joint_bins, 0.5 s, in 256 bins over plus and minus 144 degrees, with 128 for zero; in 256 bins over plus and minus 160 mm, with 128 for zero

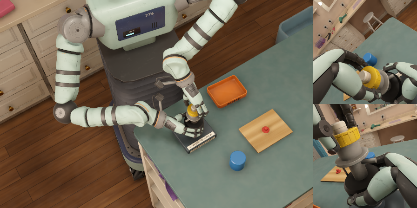R joints 45 35 -49 109 -147 37 -105, 471 64 96, -15 89 -42, 99 17 0, 62, tips 12 3 104, 17 77 105, 3 79 105. L joints 135 40 -114 114 107 -81 145, 473 58 188, 0 0 -100, -92 -40 0, 53, tips 13 -7 105, 18 -72 106, 3 -72 106. Torso joints 241. Camera 1239 -251 1565, -52 12 -85, 34 94 -7

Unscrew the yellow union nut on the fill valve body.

128 128 128 128 128 128 128 152 129 128 128 128 128 128 128 128 128 114 145 139 132 115 153 65 167 128 128 128 128 128 128 129 128 128 128
